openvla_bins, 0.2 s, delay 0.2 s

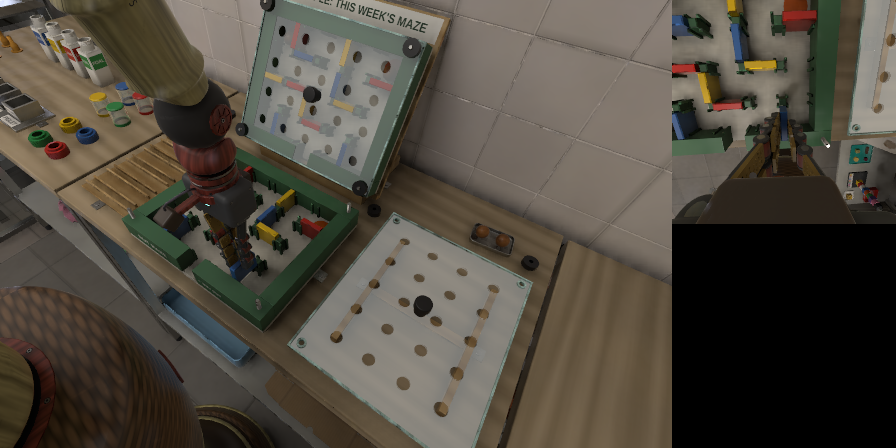R -165 56 603, -1 67 74, 82 43 -38, 12. Base. Camera 1453, 5 -65 -76

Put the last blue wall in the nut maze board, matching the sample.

128 134 135 128 128 128 15 128 128 128
